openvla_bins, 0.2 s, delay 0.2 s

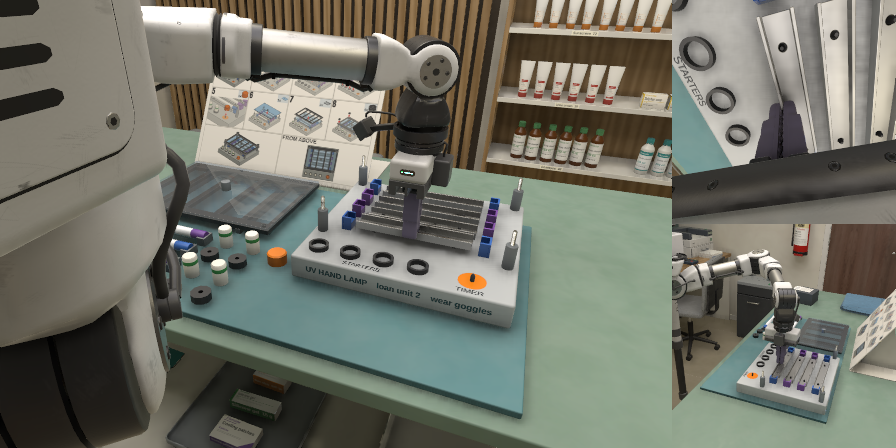R 108 6 658, -1 88 48, 37 -44 82, 2. Base. Camera 394, 1 -88 -48

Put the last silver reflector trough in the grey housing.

128 129 128 128 128 128 0 128 128 128
